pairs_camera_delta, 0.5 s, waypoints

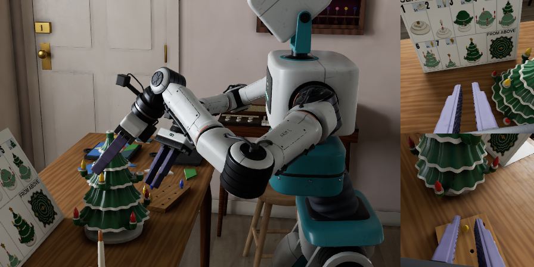R -144 146 1623, -47 86 -19, -68 -22 70, 27. L -232 75 1249, -63 71 32, 15 -29 94, 19. Base. Camera 689, 1 -96 -29

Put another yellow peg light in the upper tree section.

R: position x=-6 y=+40 z=+7 rotation rx=+0.0 ry=-0.4 rz=-0.1 | L: position x=+0 y=+0 z=+0 | base forward=+0 left=+0 turn_left=+0.0
